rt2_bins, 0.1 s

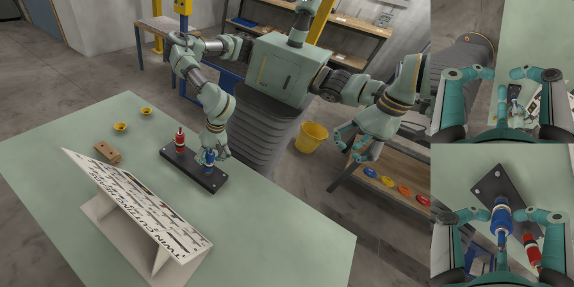R 500 -12 120, 1 0 -100, 41 -91 1, 42, tips 0 -29 132, 25 14 133, -25 14 133. L 344 350 315, 0 -1 -100, 76 65 -1, 29, tips 0 22 133, 19 -11 132, -20 -11 132. Base. Camera 915 238 685, -61 -35 -71, -60 79 13

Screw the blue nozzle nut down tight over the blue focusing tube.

0 128 128 128 128 130 169 181 128 128 128 128 128 128 128 128 128 128 128 128 128 128 128 203 128 128 128 128 128 128 128 128 128 128 128 128
